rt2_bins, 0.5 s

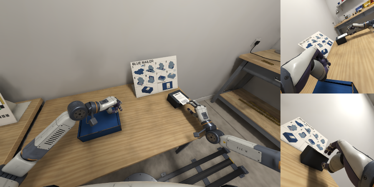R 543 -353 72, 86 22 -47, 45 12 88, 34, tips 15 22 124, 23 71 125, 6 71 125, -10 40 66, -22 39 60. L 467 120 142, 19 -43 -88, -64 63 -44, 0, tips 21 -44 80, 17 -47 124, 6 -44 74, -10 -40 66, -22 -39 60. Base. Head 0 45. Camera 131 0 615, 71 0 -71, 0 -100 0

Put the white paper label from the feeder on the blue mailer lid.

0 145 134 129 128 128 128 193 128 133 128 128 124 128 128 124 128 128 128 128 128 128 128 128 128 128 128 128 128 255 128 128 128 128 128 128 128 128 128 128 128 128 128 128 128 128 128 128 128 128
